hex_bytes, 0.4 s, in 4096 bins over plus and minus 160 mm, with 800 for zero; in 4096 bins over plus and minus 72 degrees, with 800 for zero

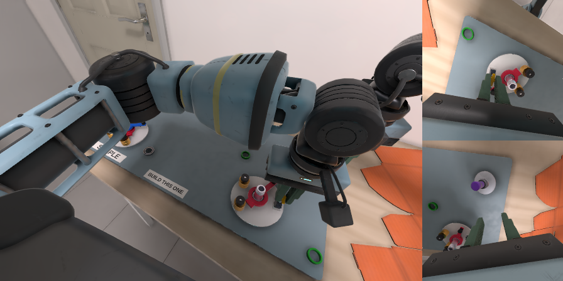R 277 308 236, 0 100 1, 99 0 -17, 39. L 152 337 157, 0 100 0, -95 0 30, 10. Base. Head 22 47. Camera 414, 0 73 68, 100 0 0

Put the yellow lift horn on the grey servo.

800800800800800800A4B8008078A0800800800F00800800800800800
